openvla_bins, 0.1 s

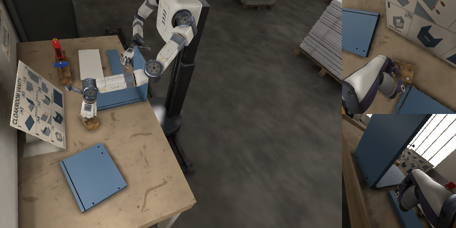R -312 -324 1476, -32 87 37, -25 30 -92, 0, tips 21 44 80, 18 48 125, 6 44 75, -10 41 66, -23 39 60. L -468 -14 1182, -22 7 97, 19 -98 11, 8, tips 17 -30 107, 18 -63 107, 7 -43 73, -10 -41 63, -22 -40 56. Base. Camera 1888, 16 -63 -76

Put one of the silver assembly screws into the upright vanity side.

128 128 128 128 128 128 0 128 128 128 128 128 128 128 128 128 128 128 128 128 128 128 128 128 128 128 128 128 26 128 128 128 128 128 128 128 128 128 128 128 129 128 128 129 128 128 128
